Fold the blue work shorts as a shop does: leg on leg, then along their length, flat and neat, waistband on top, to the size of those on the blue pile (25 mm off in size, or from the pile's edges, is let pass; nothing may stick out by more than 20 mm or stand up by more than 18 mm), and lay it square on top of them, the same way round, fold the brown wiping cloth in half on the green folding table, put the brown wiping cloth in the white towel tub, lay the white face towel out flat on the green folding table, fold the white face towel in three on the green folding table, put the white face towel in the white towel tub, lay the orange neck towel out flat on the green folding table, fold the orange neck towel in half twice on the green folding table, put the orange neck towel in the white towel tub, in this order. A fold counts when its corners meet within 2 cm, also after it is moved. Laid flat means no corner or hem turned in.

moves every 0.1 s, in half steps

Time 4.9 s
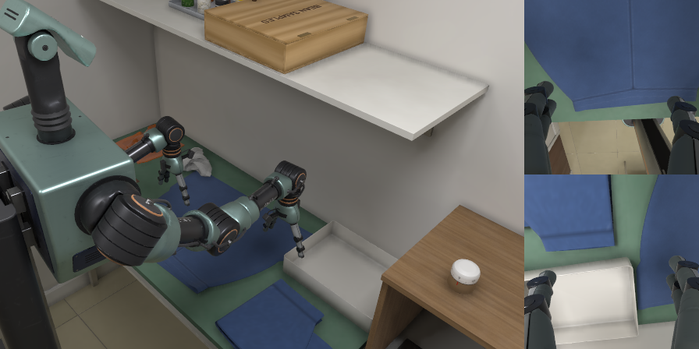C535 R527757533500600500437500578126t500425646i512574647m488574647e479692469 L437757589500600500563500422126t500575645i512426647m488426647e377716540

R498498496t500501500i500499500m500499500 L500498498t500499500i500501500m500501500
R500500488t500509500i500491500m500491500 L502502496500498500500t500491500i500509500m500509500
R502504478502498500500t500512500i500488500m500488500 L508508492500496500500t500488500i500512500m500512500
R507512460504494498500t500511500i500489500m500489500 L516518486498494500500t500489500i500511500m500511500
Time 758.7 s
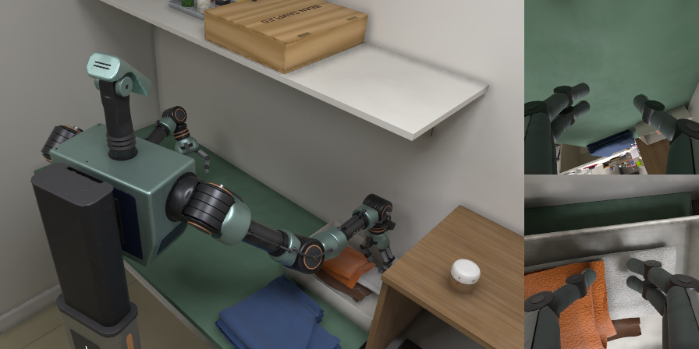C535 R606794548516599500565489425035t500473646i512525647m488525647e535737497 L450778644537586465591473531051t500534645i512467647m488466647e393742594

R496488500
R492486504
R488488508
R486492512
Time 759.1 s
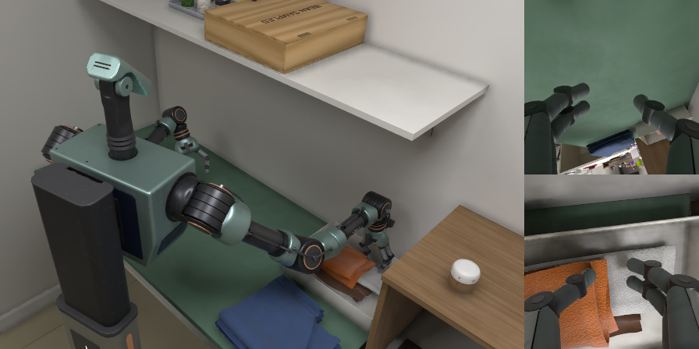C535 R606792549516599500565489425035t500473646i512525647m488525647e535737497 L450778644537586465591473531051t500534645i512467647m488466647e393742594

R486498510
R488504508
R490508504
R494508502
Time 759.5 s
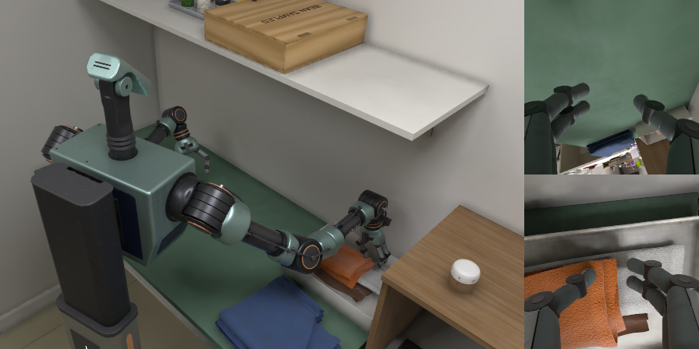C535 R603793551517599500565489425035t500473646i512525647m488525647e534738498 L450778644537586465591473531051t500534645i512467647m488466647e393742594

R498508500
R500504498
R500500496
R500496494
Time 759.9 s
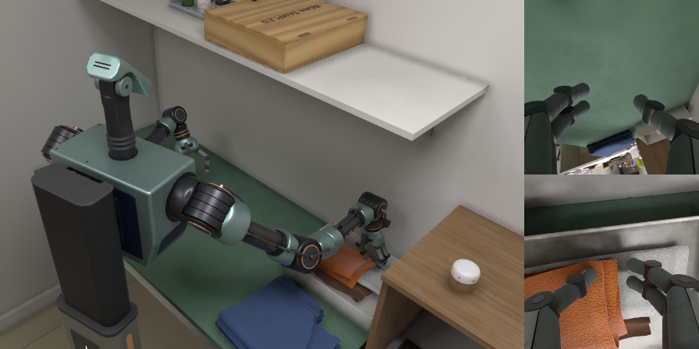C535 R604794551516599500565489425035t500473646i512525647m488525647e534738498 L450778644537586465591473531051t500534645i512467647m488466647e393742594

R502496494
R502498494
R502498494
hold
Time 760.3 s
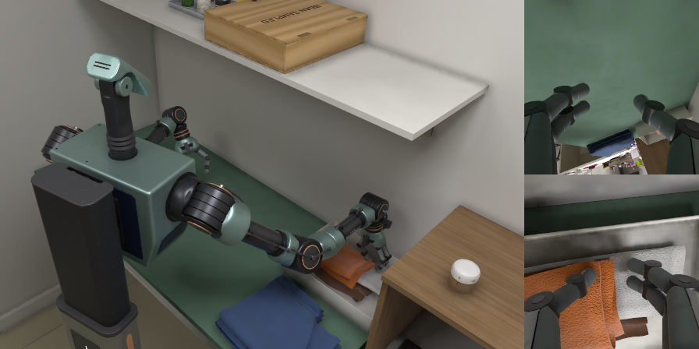C535 R604794550516599500565489425035t500473646i512525647m488525647e534738498 L450778644537586465591473531051t500534645i512467647m488466647e393742594

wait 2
R498498498
R498500498
R498502498
R500500498t500501499
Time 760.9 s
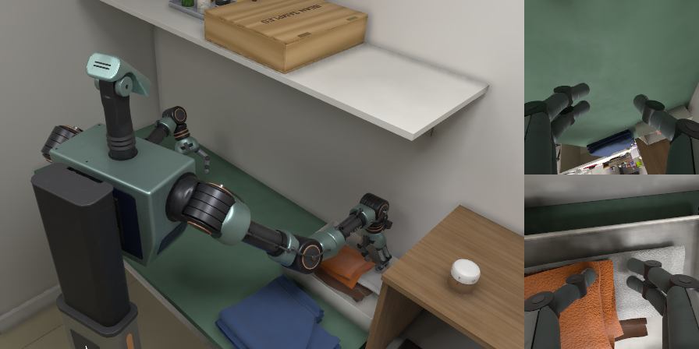C535 R605795550516599500565489425035t500473646i512525647m488525647e534738498 L450778644537586465591473531051t500534645i512467647m488466647e393742594

R500498496
R502498494
R502498494t500501500
R502498494
